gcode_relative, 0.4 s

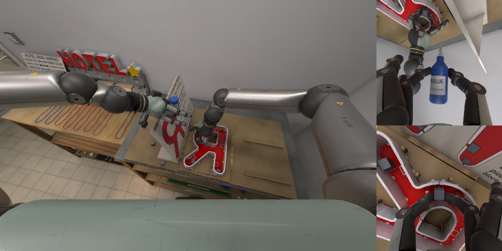R 490 -64 75, -2 22 -98, 94 34 6, 18, tips 0 -19 145, 23 99 132, 0 17 147, -23 96 135. L 495 56 330, 46 -63 -63, 81 59 0, 27, tips 0 24 144, 23 -78 145, 0 -21 146, -23 -78 145. Base. Head 0 55. Camera 128 1 729, 57 0 -82, 0 -100 0

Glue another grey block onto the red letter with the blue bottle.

T1 G91 G1 X-0.7 Y4.0 Z-21.8 A0.0 B0.0 C0.0 S15.0
T2 G91 G1 X0.0 Y0.0 Z0.0 A0.0 B0.0 C0.0 S12.2
